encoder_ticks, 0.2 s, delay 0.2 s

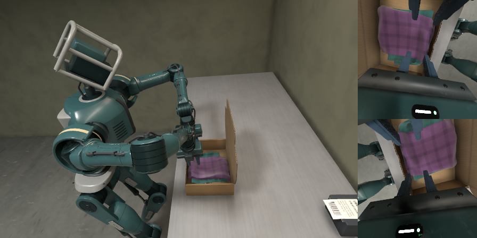R joints 110 24 -122 113 93 -49 -5, 408 -37 109, 12 20 -97, 99 0 12, 32. L joints 93 33 -103 115 81 -67 -7, 407 53 107, 13 -19 -97, -99 1 -14, 32. Torso joints 384. Base. Camera 473 -742 828, -12 82 -56, 99 7 -11
3304,2320,660,3338,3101,1485,1994,32,3105,2421,878,3360,2967,1284,1971,32,384,0,0,2048

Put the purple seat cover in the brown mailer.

3314,2347,673,3318,3158,1448,1925,40,3121,2450,892,3338,3025,1261,1906,40,384,0,0,2048
